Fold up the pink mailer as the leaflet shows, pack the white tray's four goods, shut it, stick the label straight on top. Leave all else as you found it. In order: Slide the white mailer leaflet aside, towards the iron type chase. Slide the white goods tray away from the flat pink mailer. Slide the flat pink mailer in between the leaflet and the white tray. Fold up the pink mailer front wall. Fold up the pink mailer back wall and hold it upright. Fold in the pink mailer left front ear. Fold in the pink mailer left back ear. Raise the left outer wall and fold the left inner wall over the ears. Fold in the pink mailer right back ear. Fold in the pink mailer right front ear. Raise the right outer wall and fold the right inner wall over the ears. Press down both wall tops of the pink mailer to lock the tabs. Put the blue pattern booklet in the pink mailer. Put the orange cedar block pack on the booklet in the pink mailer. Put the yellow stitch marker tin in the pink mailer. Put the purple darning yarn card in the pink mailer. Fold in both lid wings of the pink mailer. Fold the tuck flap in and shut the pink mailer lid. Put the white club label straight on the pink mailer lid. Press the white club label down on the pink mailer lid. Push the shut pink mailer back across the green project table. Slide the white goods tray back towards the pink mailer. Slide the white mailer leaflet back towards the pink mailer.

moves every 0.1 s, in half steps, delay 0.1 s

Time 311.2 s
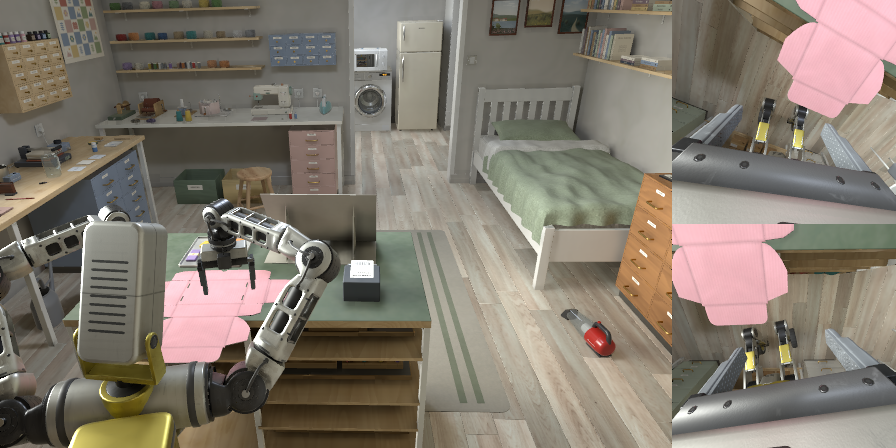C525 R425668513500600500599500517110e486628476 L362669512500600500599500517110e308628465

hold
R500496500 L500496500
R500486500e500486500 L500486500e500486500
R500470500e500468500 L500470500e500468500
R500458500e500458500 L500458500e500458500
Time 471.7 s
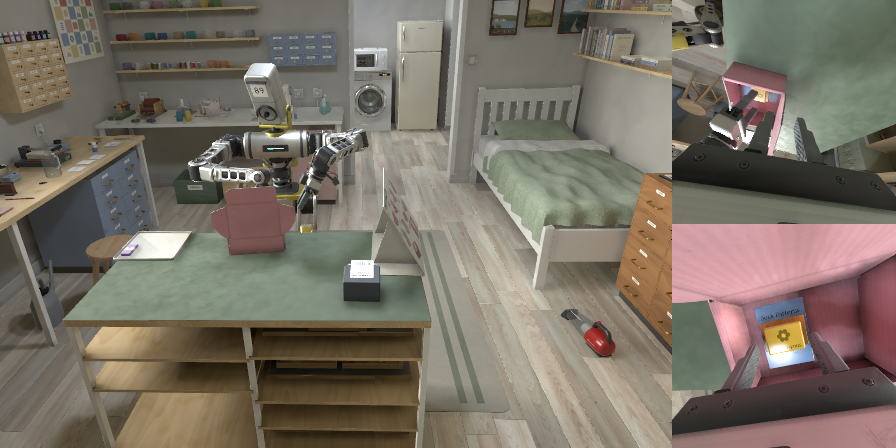C525 R424701680502597476400500490069e355650719 L461672663450587497511503401030e520629729

R440448506498514501504
R416472497499520502500
R401490491499524502503
R393496489497528503500
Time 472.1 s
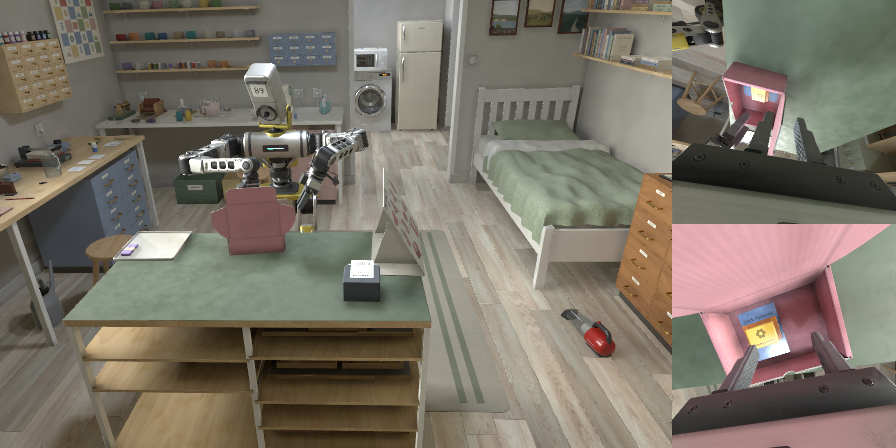C525 R407693680498597474400499504076e342646723 L461672663450587497511503401030e520629729

R391496489497528503503
R391498489497528503500
R389498488497528503503
R389500490499530504500
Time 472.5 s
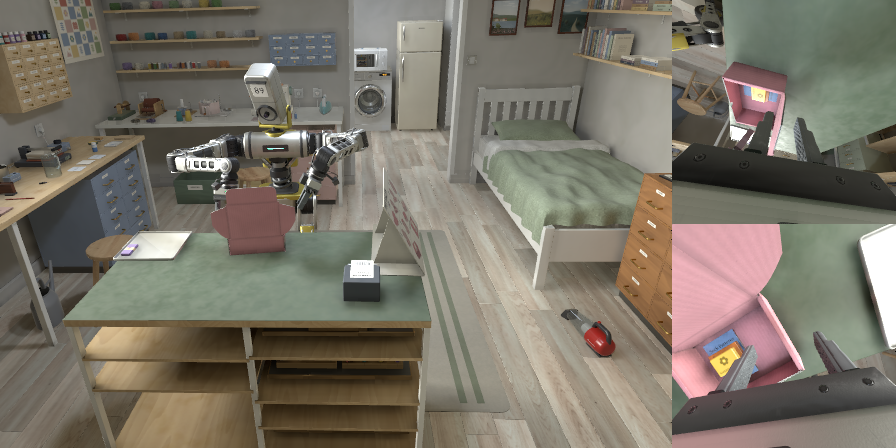C525 R383693678490596473403497526082e328646732 L461672663450587497511503401030e520629729

R389502490497534503503
R391506489497538503500
R391510489496540505500
R389514488496544505500
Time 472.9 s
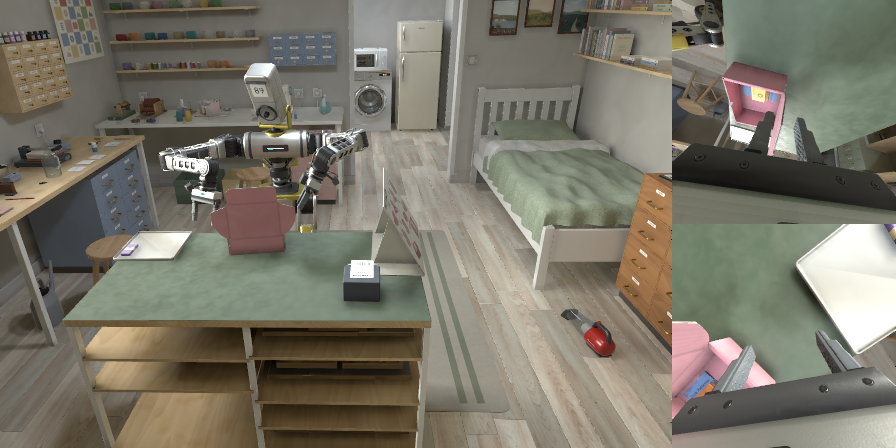C525 R359694676480595475414496551085e319647740 L461672663450587497511503401030e520629729

R389516488495548505505
R393518489495550505500
R395520490494552507500
R395520490494552507500
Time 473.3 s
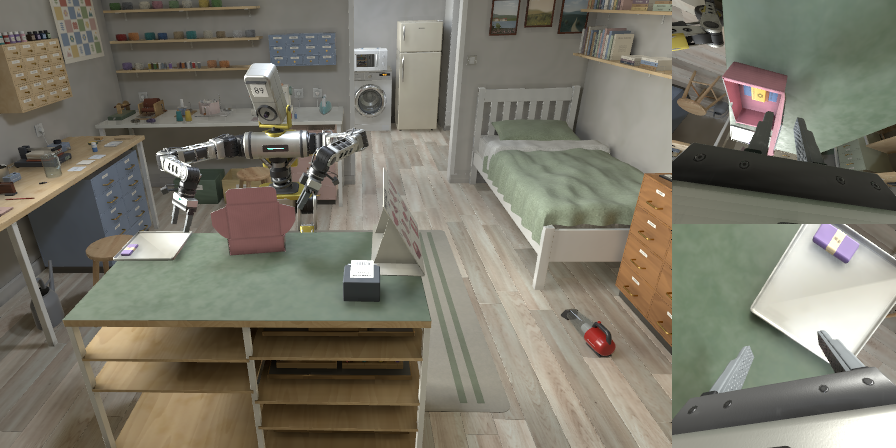C525 R335698673469593481440495580090e315649745 L461672663450587497511503401030e520629729

R395518490495552505504
R395518490495550505500
R397520490495550505503
R399520491495550505500
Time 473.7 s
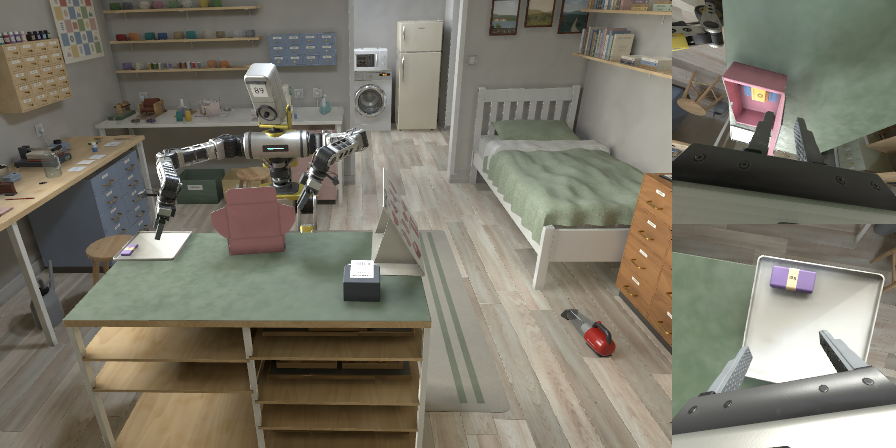C525 R312702671460591492475497597097e315650745 L461672663450587497511503401030e520629729

R403518490495548505500
R425514494496538505500
R452508495497526503500
R474504495497512503500
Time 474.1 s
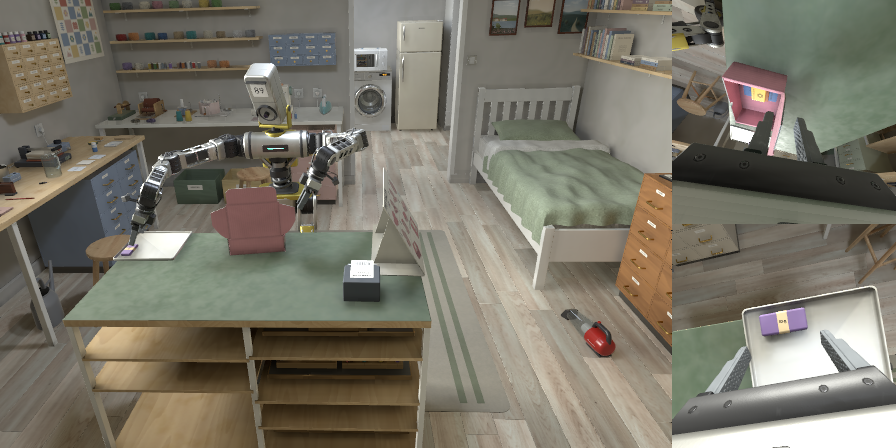C525 R295705670457590502504500600097e318652741 L461672663450587497511503401030e520629729

R490502497499504502500
hold
R500500500500500500500
hold
hold
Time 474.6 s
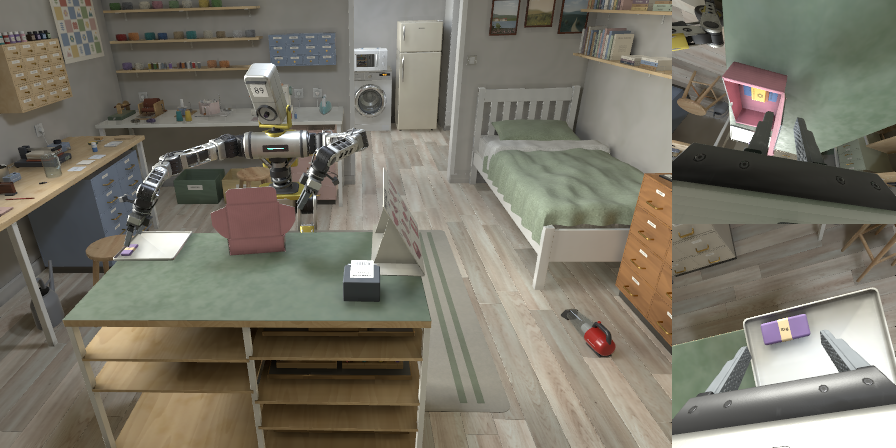C525 R294706670456590503506500600097e319652740 L461672663450587497511503401030e520629729

R494512500
R487526503500498500497
R481538503500496500500
R478540504500496500500
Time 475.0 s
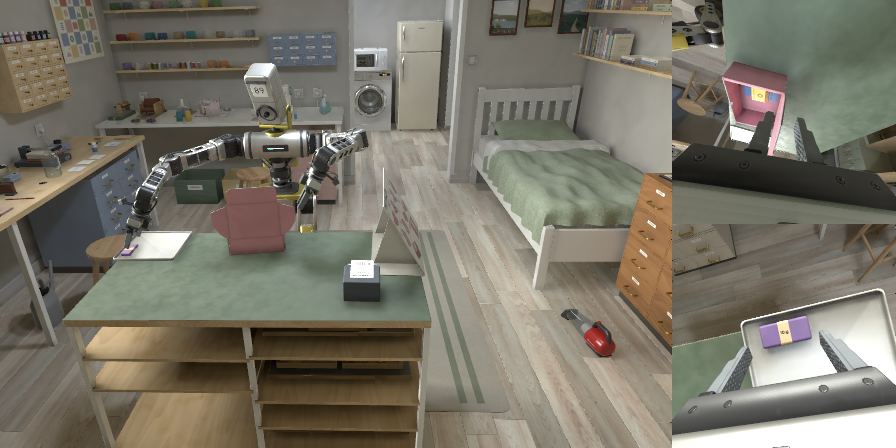C525 R291710670456590502505500600094e319654740 L461672663450587497511503401030e520629729

R481536503
R485526502
R492520500
R494516500
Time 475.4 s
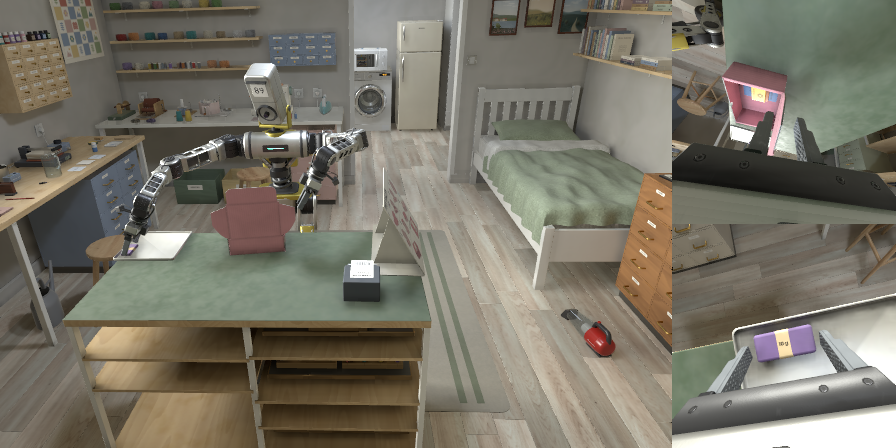C525 R288717670456590502504500600094e319656740 L461672663450587497511503401030e520629729

hold
R498502499
R500500500500500500497
hold
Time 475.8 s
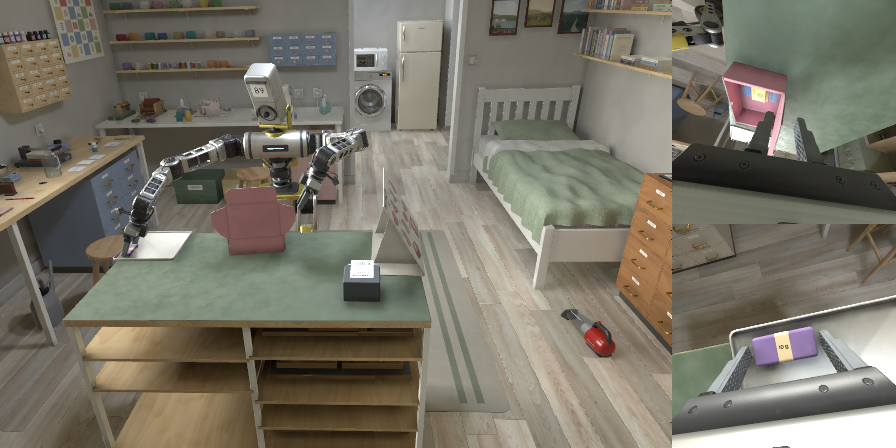C525 R287718670456590502504500600092e320657740 L461672663450587497511503401030e520629729

R500500500500500500497
hold
R500500500500500500497
hold
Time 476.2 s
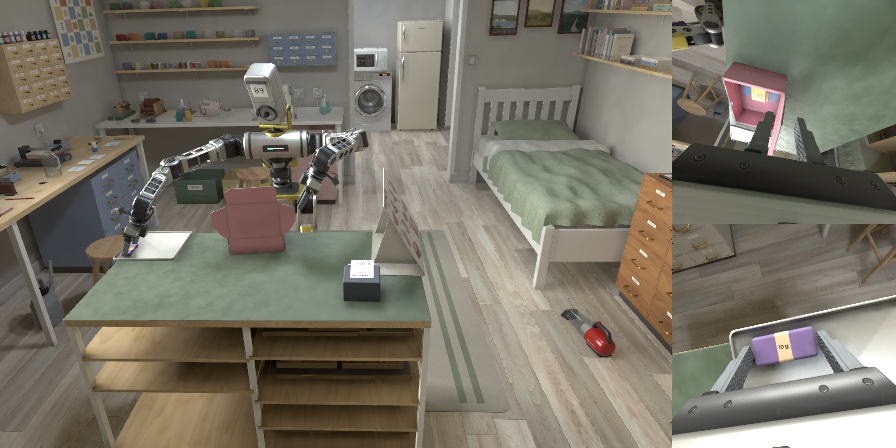C525 R287718671456590502504500600086e320657740 L461672663450587497511503401030e520629729

R500500500500500500497
hold
R500500500500500500497
hold
R500500500500500500497
R500500500500500500497
R500500500500500500497
R500500500500500500497
R500500500500500500497
R500500500500500500497
R500500500500500500497
R500498500500500500497
R500486500500500500497
R502470499500498500497
R514458502500494500497
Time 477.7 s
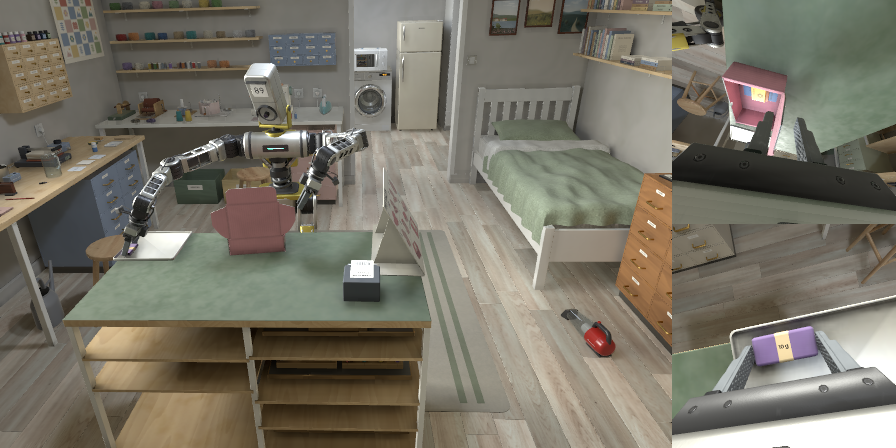C525 R287716670456590502504500600084e319656741 L461672663450587497511503401030e520629729

R529456502500488500497
R551466504500476500497
R573478506500466500497
R589482508500458500497
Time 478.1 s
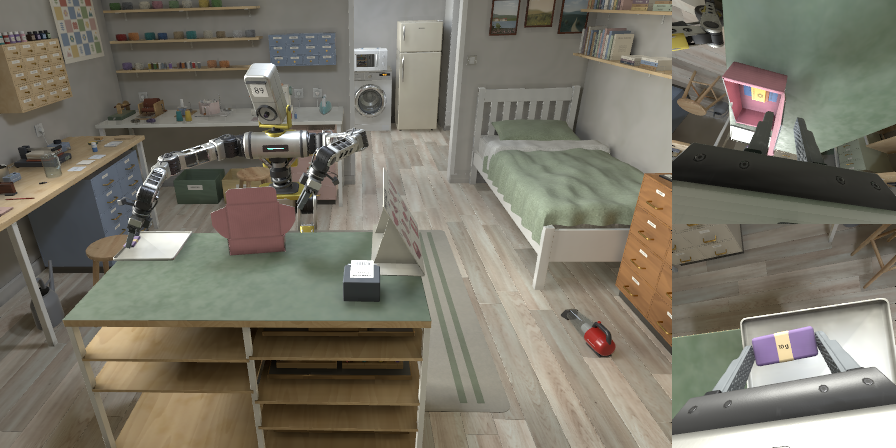C525 R296708671456590496490500599084e314652746 L461672663450587497511503401030e520629729

R600482507500454500497e484488520
R606480506500452500497e490488512
R608482507501452498497e493488509
R610484508501452498497
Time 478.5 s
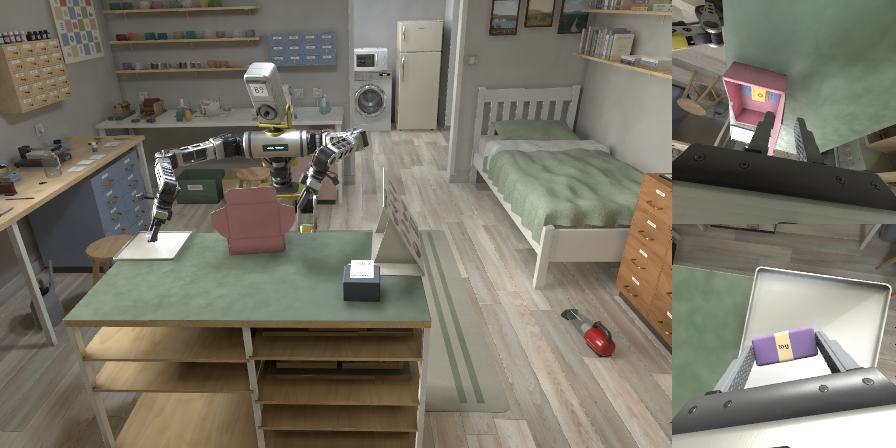C525 R318704673460590480456500590084e311650750 L461672663450587497511503401030e520629729

R610480508500452500497
R609480509500452500500
R609482509502452501500
R610484508502452501500
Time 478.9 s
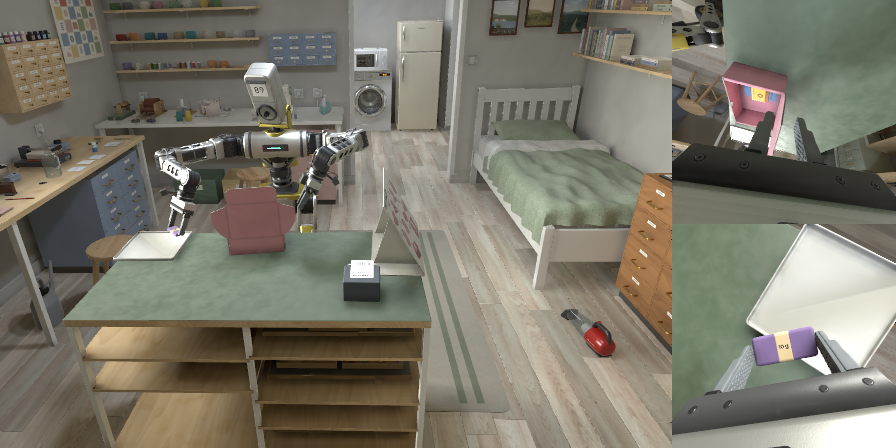C525 R342700675470590468427500569084e313649747 L461672663450587497511503401030e520629729

R610486508501456498500
R610488508501458498500
R610492508500462500500
R610496508500464500500
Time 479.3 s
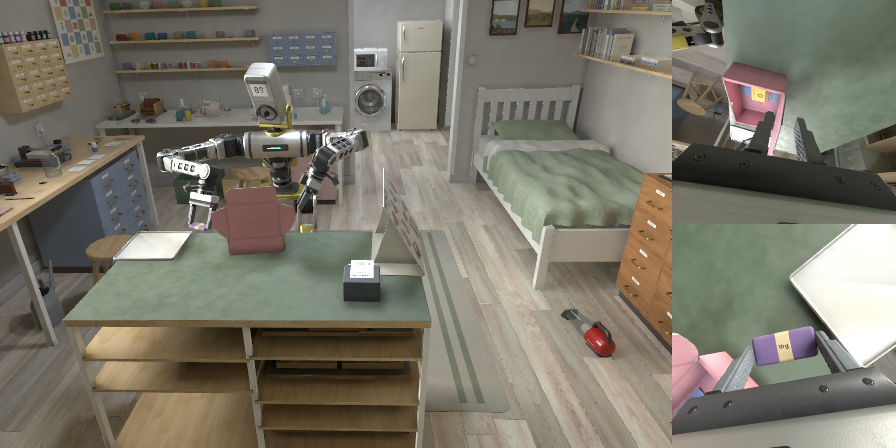C525 R366697676482590460409500541084e319649740 L461672663450587497511503401030e520628729

R610498508500468500500
R610502506501470498500e552494454
R610504506501472498500
R610504506500474500500
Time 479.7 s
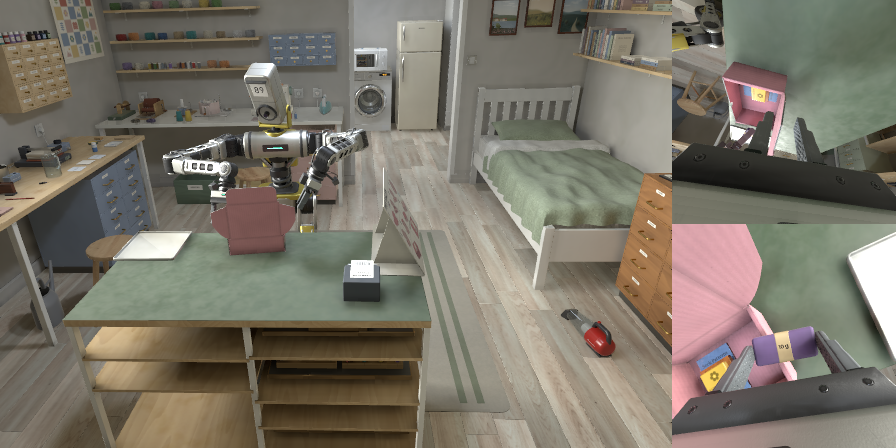C525 R390697678492590457402500518084e330648730 L461673663450587497511503401030e520629729

R610506506500474500500
R608506507500474500500
R604506506500476500500
R582504504499480498500
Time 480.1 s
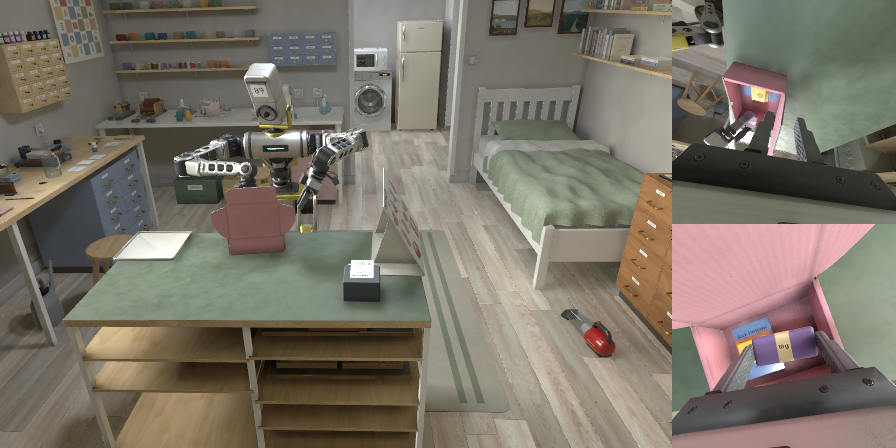C525 R414698679500590456400499499084e346649722 L461672663450587497511503401030e520629729

R553502502499486498500
R527500501
R512500501500498500500
hold
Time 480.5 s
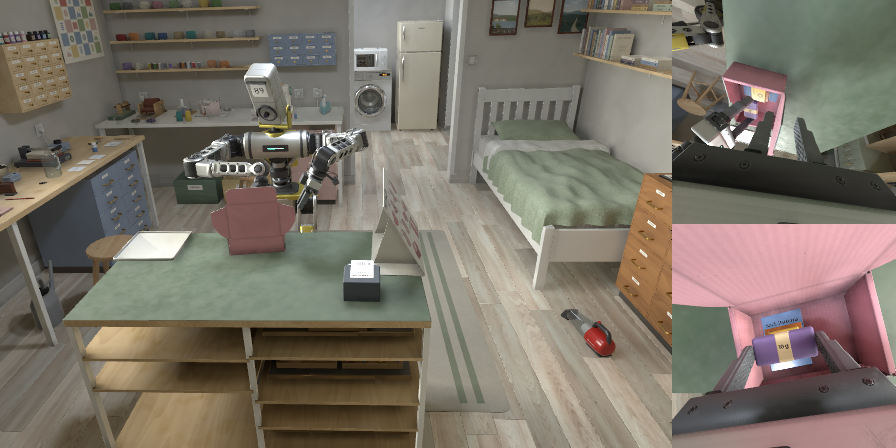C525 R424698679504590456400500490084e352649720 L461672663450587497511503401030e520629729

hold
hold
R501516498
R501536498
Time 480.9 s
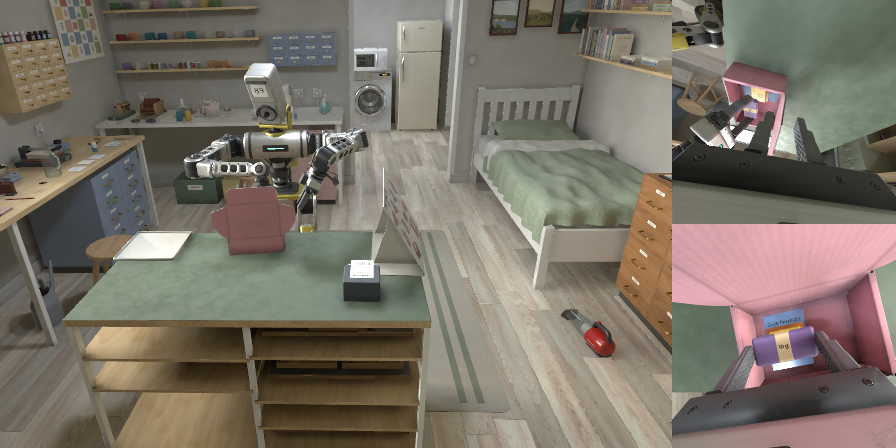C525 R424699679504590456401500490084e352650720 L461672663450587497511503401030e520629729

R501550498
R499552498
R500540500
R500524500500500500510
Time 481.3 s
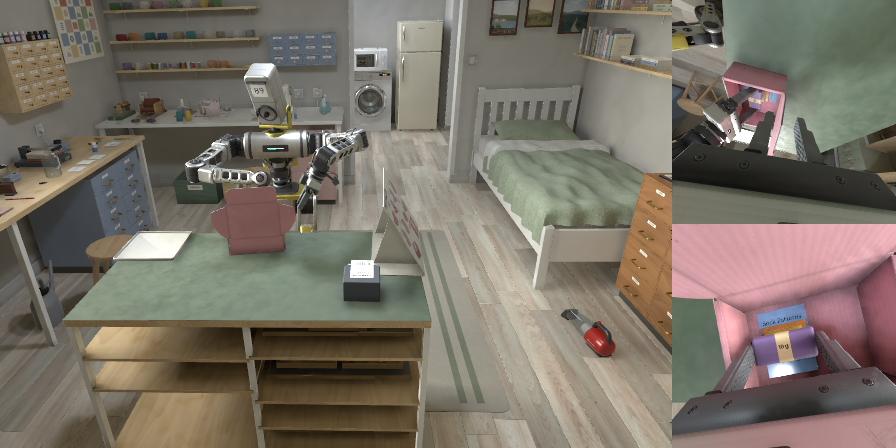C525 R424710679504590456401500490084e352655720 L461672663450587497511503401030e520629729

R500510500
hold
hold
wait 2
R499478502
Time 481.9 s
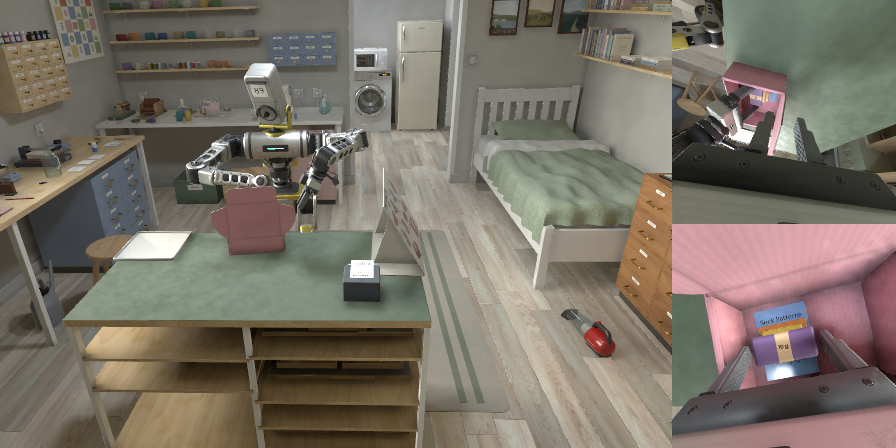C525 R424711679504590456401500490094e352655720 L461672663450587497511503401030e520629729

R499454504500500500497
R495426511501504498500
R486410515502510499497
R470416504505526495500
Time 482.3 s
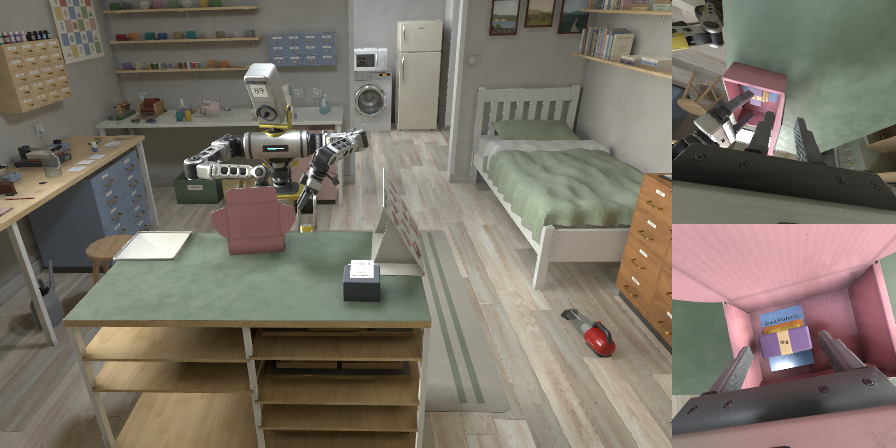C525 R423696681504590457400501493089e350648720 L461672663450587497511503401030e520629729

R456436488509542490497
R448452479511550489500
R448458477511550489497
R448458477511550489500
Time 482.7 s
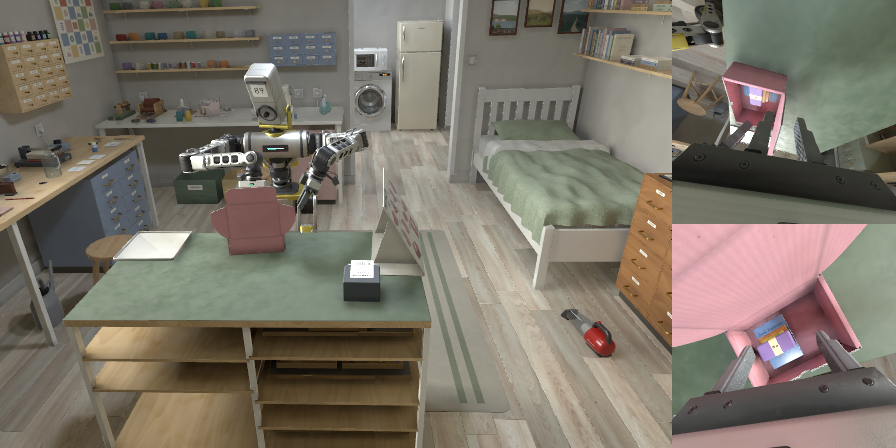C525 R412684678497593464404508528083e347643722 L461672663450587497511503401030e520629729

R448458477511550491497
R448460477511550491500
R448458477509550490497
R448458477510550488500
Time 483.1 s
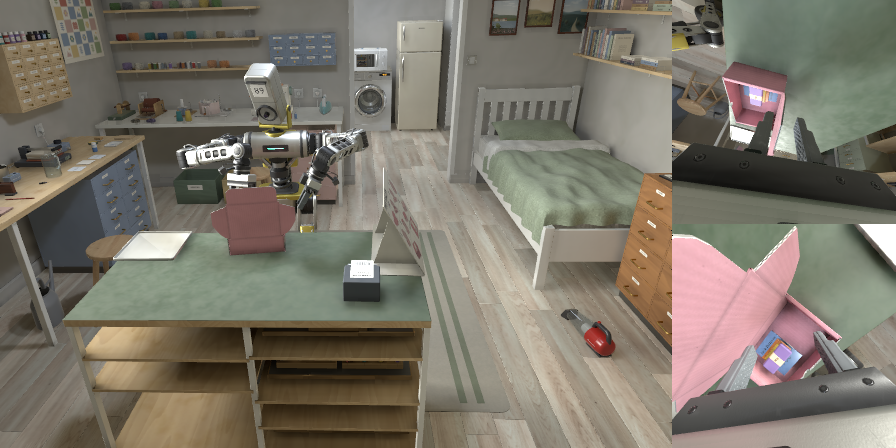C525 R401675673493596473422511562077e345639723 L461672663450587497511503401030e520629729

R450458478510550488497
R450460478511550491500e496470507
R450458478511550491497e497458510
R450458478509550490500e502458507
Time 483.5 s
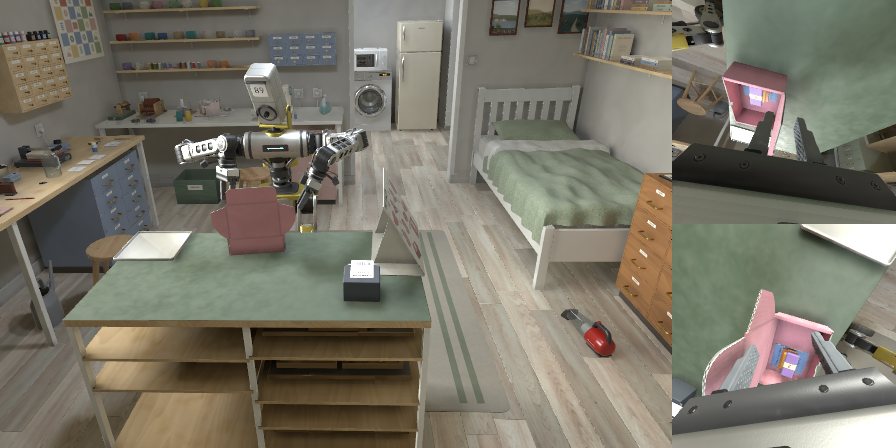C525 R390666668493598484452511587071e344633724 L461672663450587497511503401030e520628729

R453462477510550488497e507462506
R463472463509546490500e526472497
R475486449508540492497
R492508452505524495500
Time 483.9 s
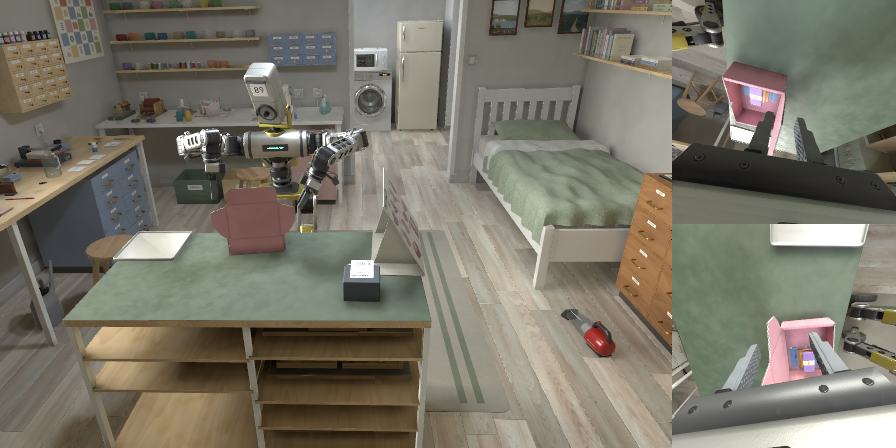C525 R382660660497600493486506599065e350627724 L461672663450587497511503401030e520628729

R506520464501508498497
R508516477
R505508489499500502497
hold
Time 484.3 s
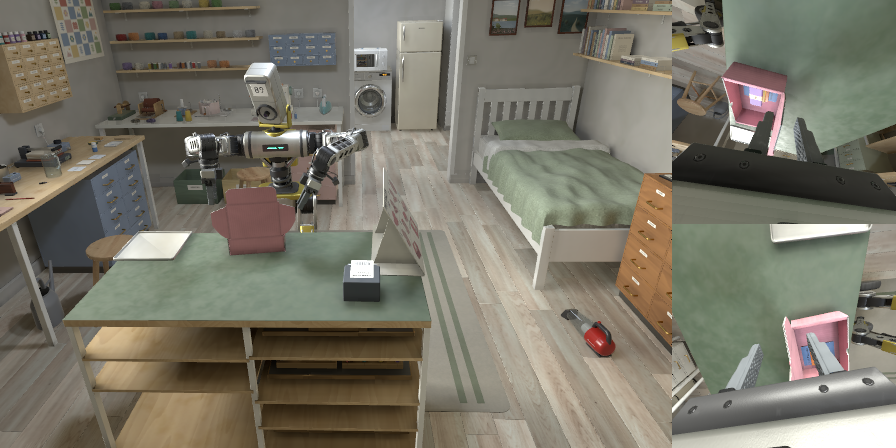C525 R383663655497600494490505599059e356628721 L461672663450587497511503401030e520628729

R500502500500498500497
R500500500
R500500500500500500497
hold
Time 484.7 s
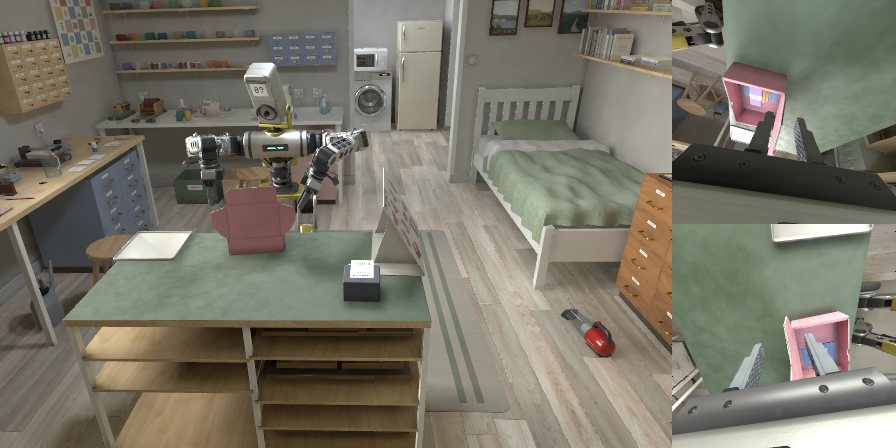C525 R383663655497600494489505599053e356628721 L461672663450587497511503401030e520628729

R500500500500500500497
hold
R500500500500500500497
hold
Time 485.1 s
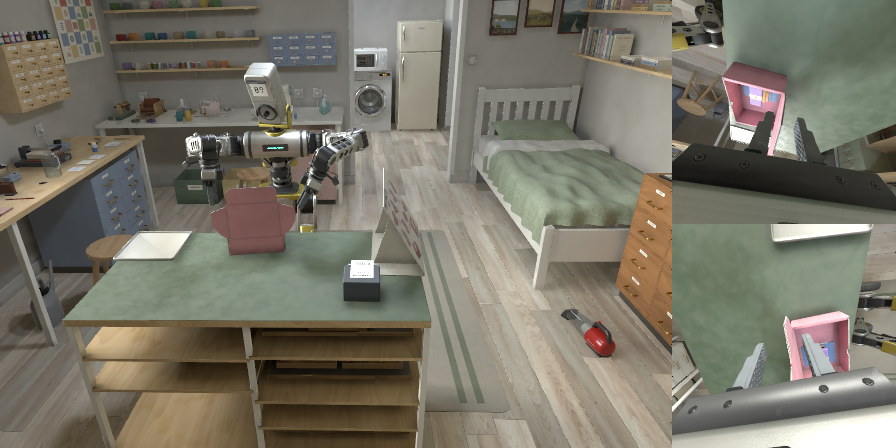C525 R383663655497600494489505599047e356628721 L461672663450587497511503401030e520628729

R500500500500500500497
hold
R500500500500500500497
hold
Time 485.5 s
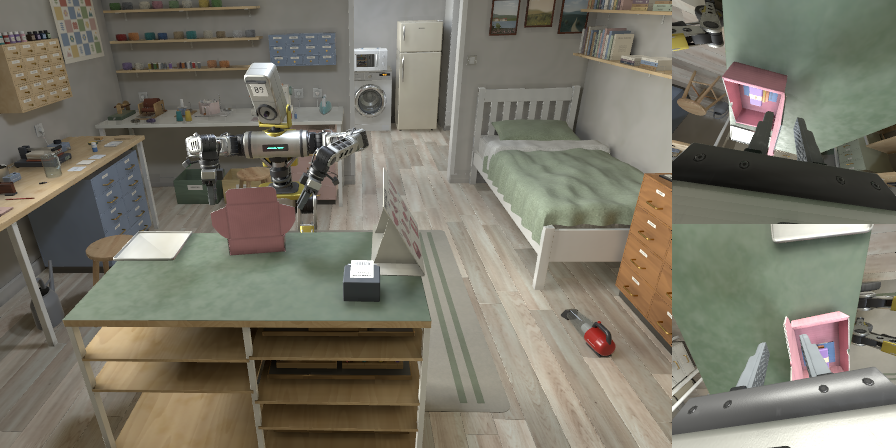C525 R383663655497600494489505599041e356628721 L461672663450587497511503401030e520628729

R500500500500500500497
hold
R500500500500500500497
hold
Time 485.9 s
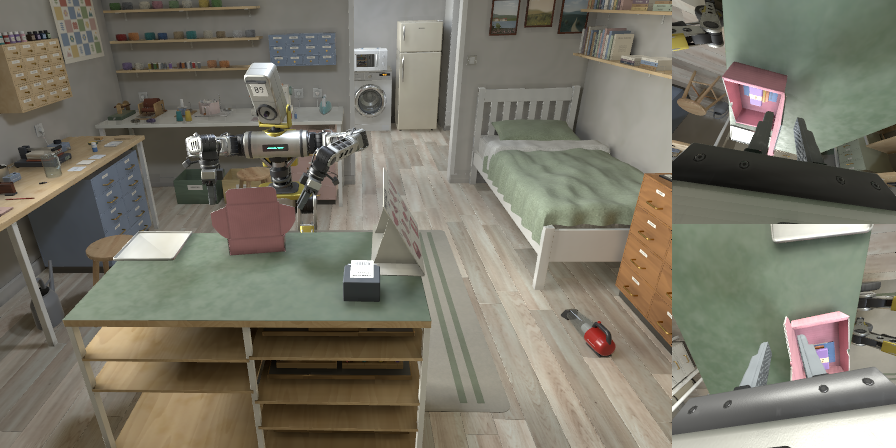C525 R383663655497600494490505599035e356628721 L461672663450587497511503401030e520628729

R500500500500500500497
R498508499502500501495 L496508499
R498524501504500501500 L488522499502502501500
R498540501508502500495 L480534499502502501495
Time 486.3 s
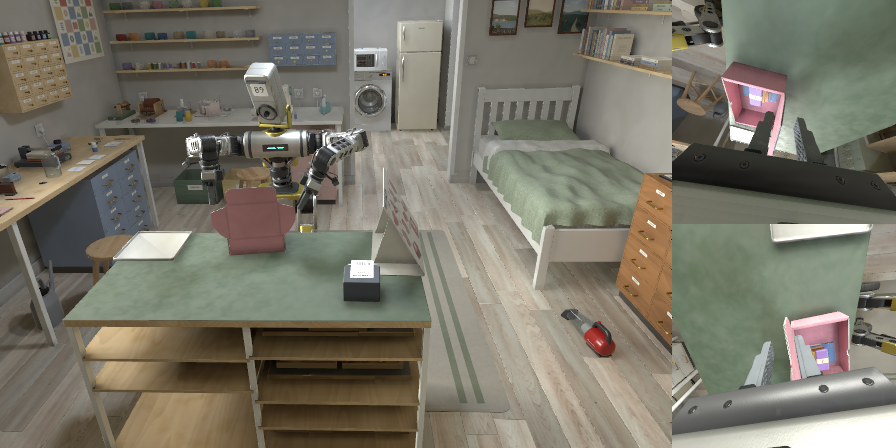C525 R383665655497600496489504599030e356629721 L460674663450587498510503401030e519629729

R496550501510502501500 L476542497
R498548501508500500495 L475542499500500500492
R498540499506500502500 L479536500
R498526499506500502500 L486524498
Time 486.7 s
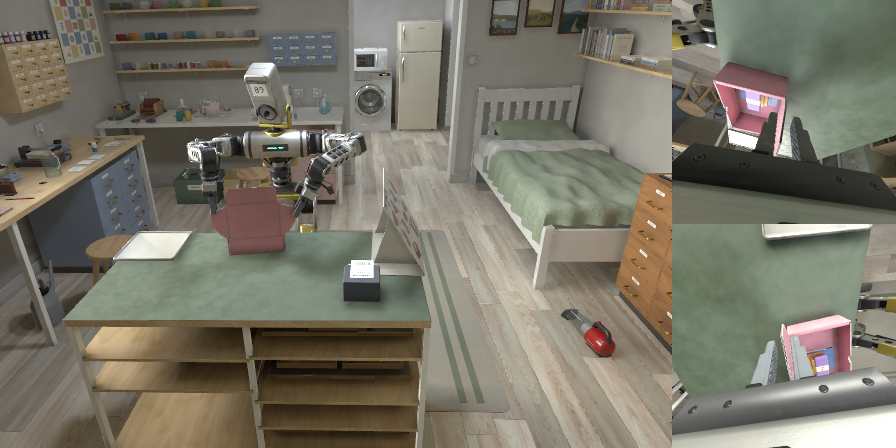C525 R382675655496600502490498600020e358634720 L455683663450587499510504401020e517633727

R502512501 L494510498
hold
hold
R498500499498500499480 L500500500500500500480
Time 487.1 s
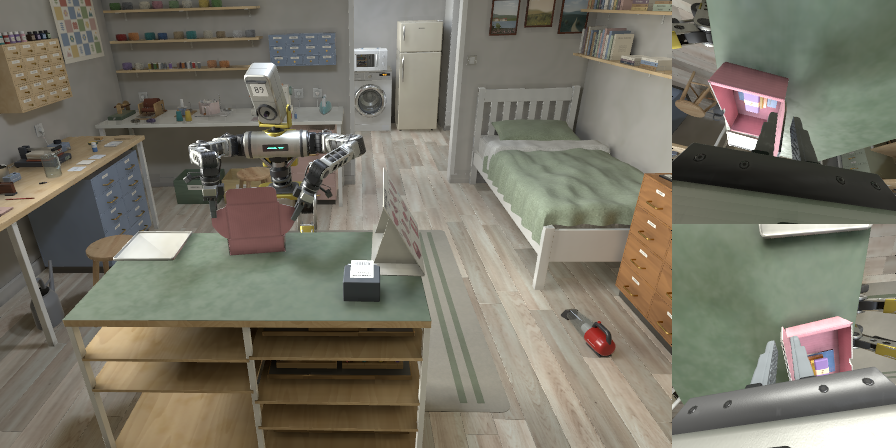C525 R382676655496600504490496599020e359634719 L454684663450587498510504401020e517634726

L500500500
hold
hold
hold
hold
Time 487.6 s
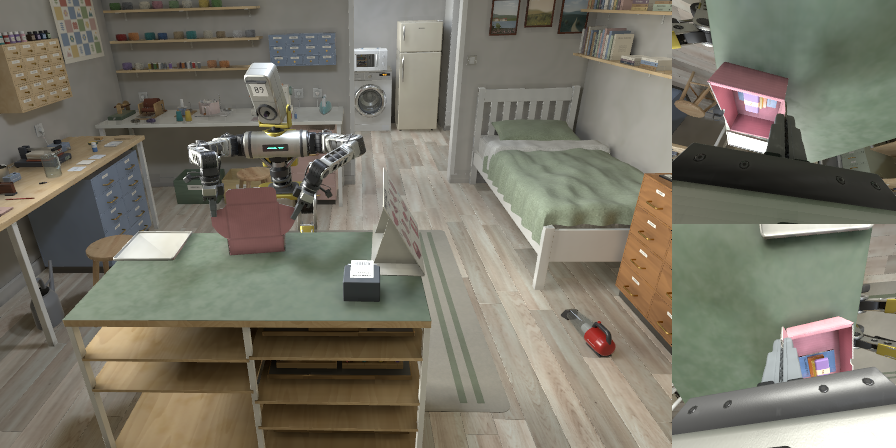C525 R382677655496600503490497599002e358635719 L454684663450587498510503401002e517634726

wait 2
R500498506500512500500 L500500506502486501500
R501498513500526500500 L499498512500474500500
R501498513500532500500 L498498514500468500500e525472521
R501500513500532500500 L496500513500468500500e519472520
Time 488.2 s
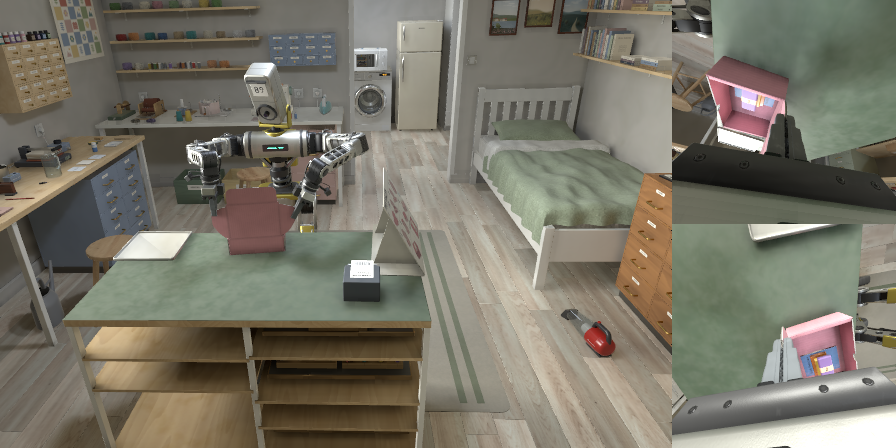C525 R382676657496600504506497600002e356635720 L454684665451587490525503403002e521630729

R500500515500532500500 L494500513500468500500e516476517
R502498515498532499500 L494498513500468500500e514478516
R505500514498532499500 L494498513498468499500
R505500514498532499500 L494500515498468499500
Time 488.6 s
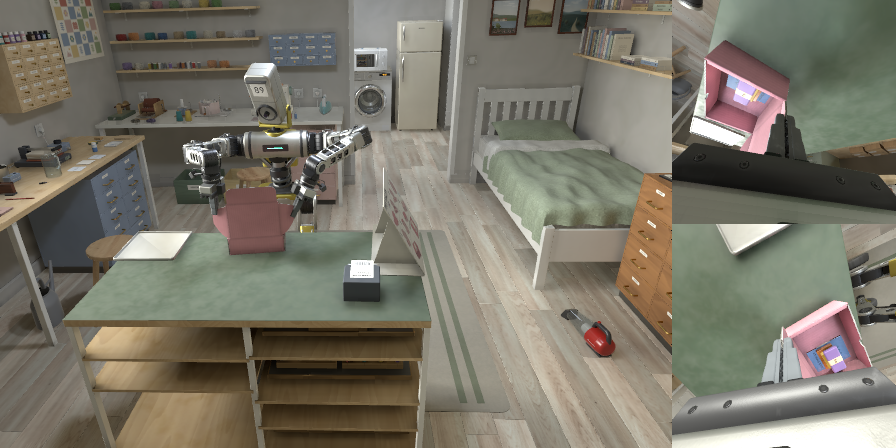C525 R382676660496600503529498596002e352635721 L453684667456587478548502412002e524625733

R505500514498532499500 L492500512498468499500
R505500514498532499500 L490500512498468499500
R506500514498532499500 L490500512498468499500
R506500514498534499500 L490500512498468499500
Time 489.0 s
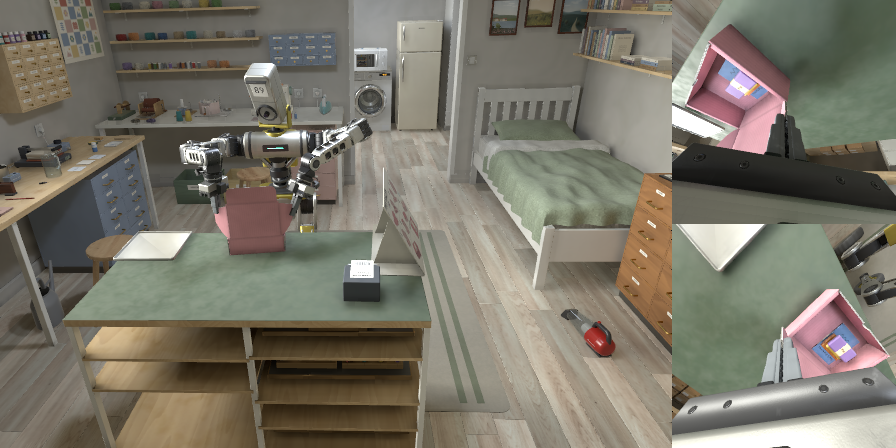C525 R383676663497600502551500586002e348635722 L451684670463587467567500426002e523618736

R508500515496532499500 L490500512498468499500
R509502513496532499500 L489500511498468499500e483478502
R509502513496532499500 L489502511498468499500e487490496
R509502513496532499500 L487502509498468501500e485494494
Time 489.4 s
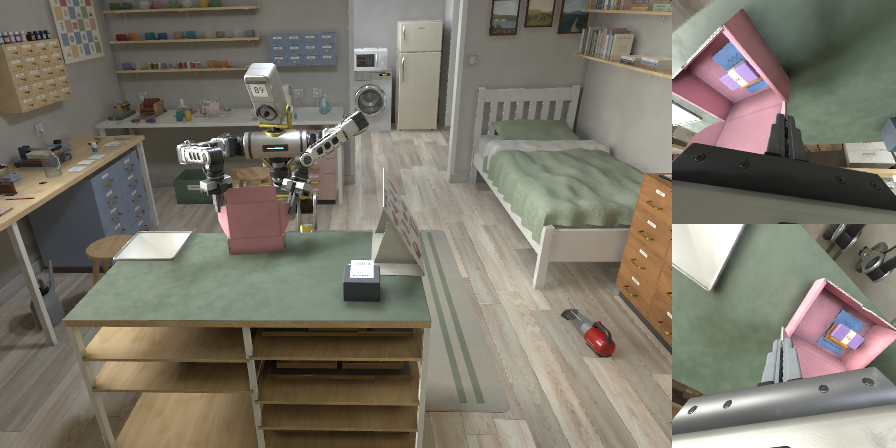C525 R385677666498600500570502571002e345635723 L449685673472586457583498444002e519612736

R509502513496532499500 L487502509496468501500e482498491
R509502513495532496500 L487502509496468501500e482502489
R511502511495532496500 L487502509496468501500
R511502511495532496500 L485502508496468501500
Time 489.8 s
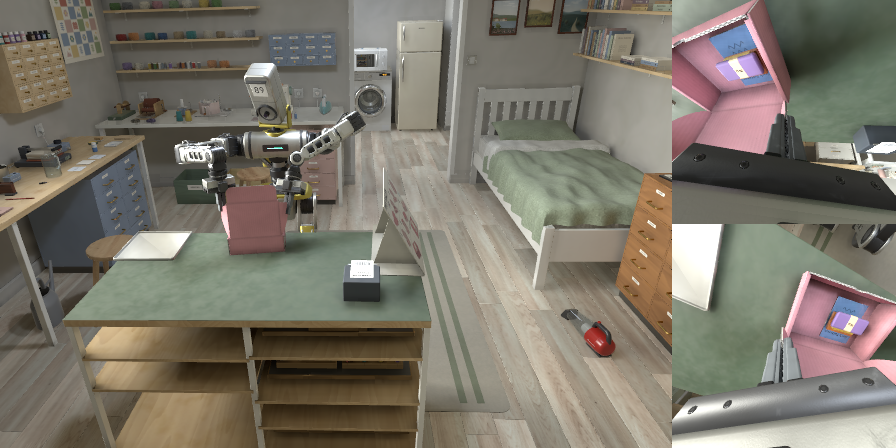C525 R387677669499600497585503553002e342636724 L446685675483584448594497465002e515612734

R511504511495532496500 L486502506495468503500
R512504510495530496500 L486504506495468503500
R512504510495530496500 L486502506495470503500
R512504510493532496500 L486502506495470503500
